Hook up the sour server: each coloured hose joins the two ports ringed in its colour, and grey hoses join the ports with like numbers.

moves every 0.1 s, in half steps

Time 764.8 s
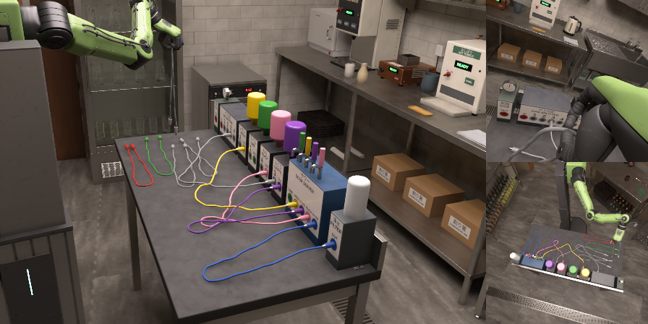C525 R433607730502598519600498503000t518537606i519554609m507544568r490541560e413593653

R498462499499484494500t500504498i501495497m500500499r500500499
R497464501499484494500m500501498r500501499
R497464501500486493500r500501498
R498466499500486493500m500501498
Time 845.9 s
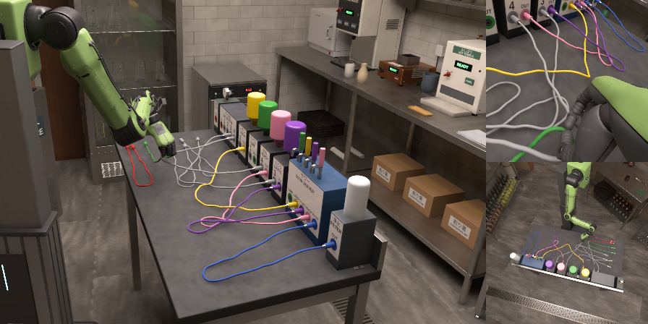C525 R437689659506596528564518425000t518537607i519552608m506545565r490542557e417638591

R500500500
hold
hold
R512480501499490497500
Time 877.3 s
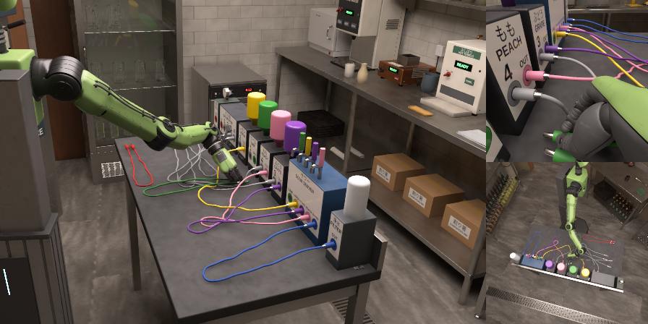C525 R507709652554583514523501403001t516535623i516558624m507544568r490542560e439649611

Rt499488501i499513501r500499505
Rt500495501i499509501m500499504r500499503
Rt500499500i499507500m500500502r500499502
Rt500501500i499505501
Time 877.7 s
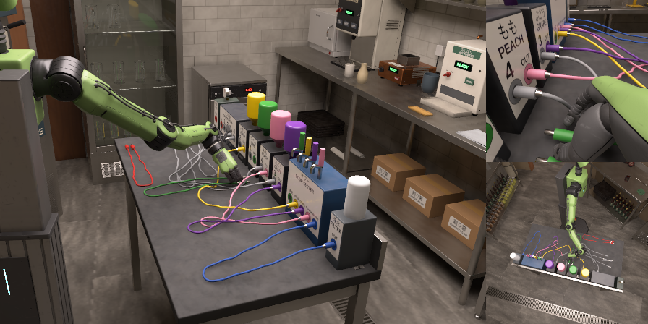C525 R507709652553583514524501403017t515524625i516569625m506543574r490541566e439649611

R501508498
R501512498501500503500i499502500
R500510500
Ri499500500
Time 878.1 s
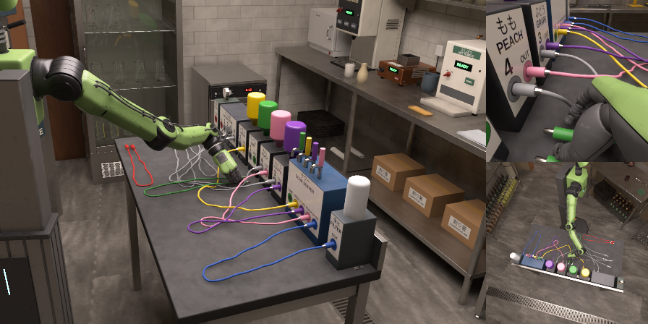C525 R507710652552584514524501403016t515526624i515570625m506544574r490540566e438649611

Ri499500500
hold
Rt500504500i500497500
Rt500505500i500495500
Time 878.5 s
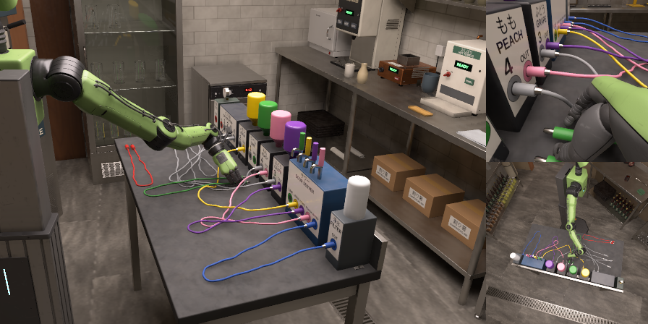C525 R507710652552584514524501403015t515526624i515569625m506543574r490540566e438649611

Ri500495500
Rt500504500i500495500
Rt500504500i501495500
Rt500504500i501495500
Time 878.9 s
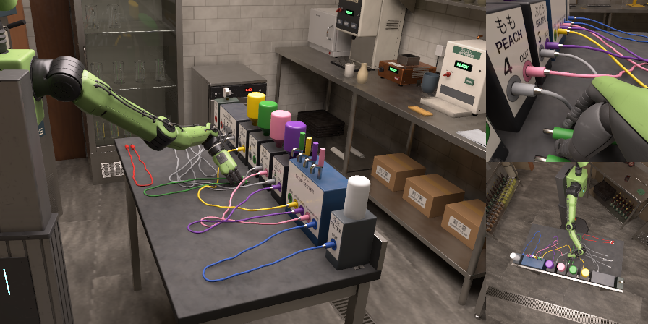C525 R507710652552584514524501403006t515532624i516562626m506543574r490540566e438649611

Rt499504500i500495500
Rt500503499i500496499
Rt501512496i502488496m500500498r500500498
Rt501519494i503481493m500500497r500500497
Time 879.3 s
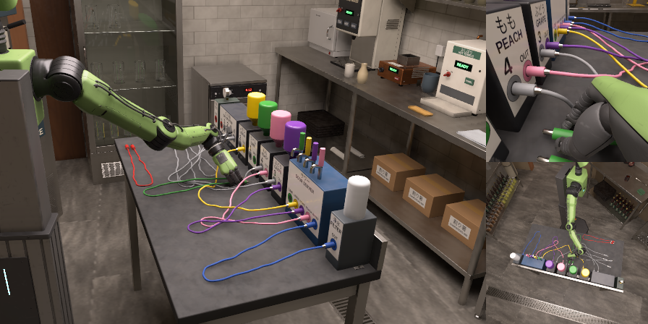C525 R507711652552584514524502403003t515534624i516560626m506544573r490540565e438649611

R500502500t501519494i503481493m500500497r500500497
Rt502520493i504480492m500500497r500500497
Rm500500497r500500497
Rm500500497r500500497
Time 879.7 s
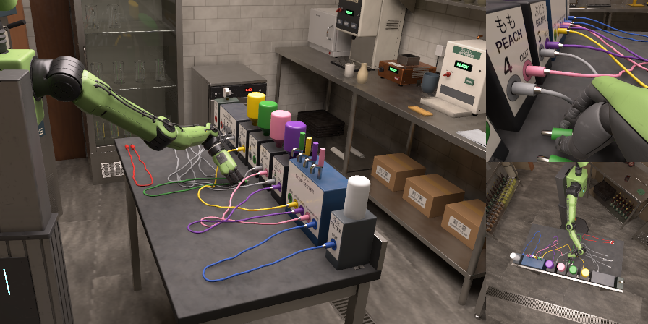C525 R507711652552584514524502403002t516535624i520559626m506544569r490541561e438649611

Ri500480492m500500497r500500497
hold
R503492499499498497500m500500497r500501497
R507470500499496490500
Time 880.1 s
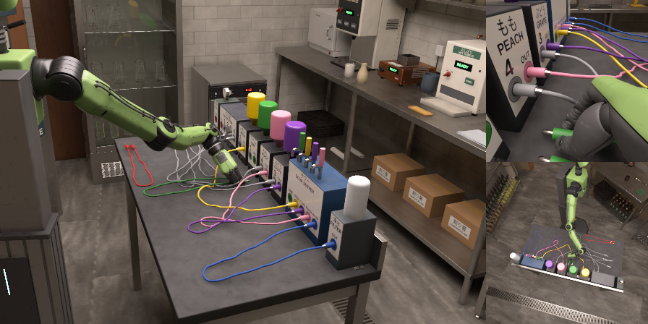C525 R507709652554583515525501403002t515535624i516559626m506544566r490541558e438649611

R509446501500494486500t501515495i502485494m500500497
R502430504499490483500t501512496i502487496r500501499
R492422504498484482500t501514496i502485495m500501498
R481420507492478483500t502517495i503483494r499501499
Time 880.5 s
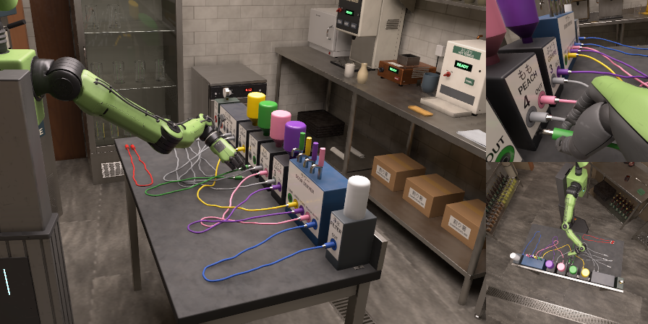C525 R507694653563576519534495406003t515534625i516559626m506545563r490542556e444647602

R470428509489474488500t502519494i503481493
R463442512487472491500t502521493i504480492
R463458512485472497500
R468470512483474501500
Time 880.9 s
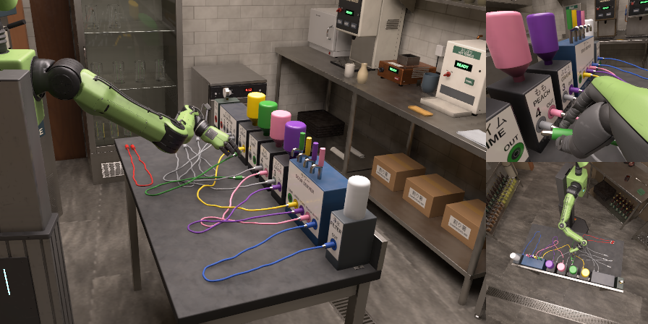C525 R499682656562575524552484416002t515535625i520559626m506545563r489543556e449643594

R475482512483476503500t502517494i500482493
R481488511483478503500t502511496i498487495r500501500
R487494508489484502500t503509497i498490496
R492498504
